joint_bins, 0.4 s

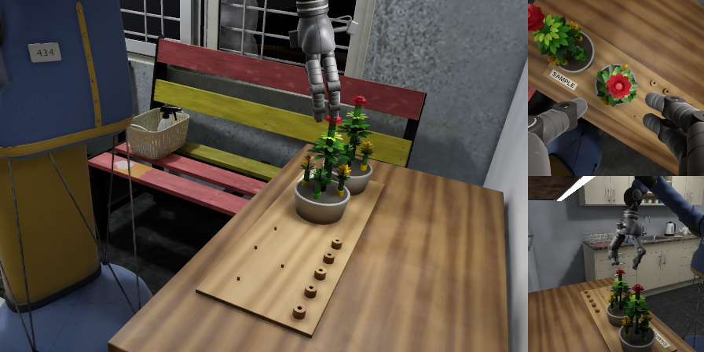R joints 129 1 -111 93 -58 27 -128, 732 249 276, 16 15 -98, 72 -70 1, 74, tips 0 -49 177, 15 47 178, -15 48 178. Torso joints 589. Base. Camera 1231 -528 571, -56 69 -46, 75 66 8

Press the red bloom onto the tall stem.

126 162 138 188 152 56 156 126 128 128 128 128 128 128 128 128 128 128 128 128 128
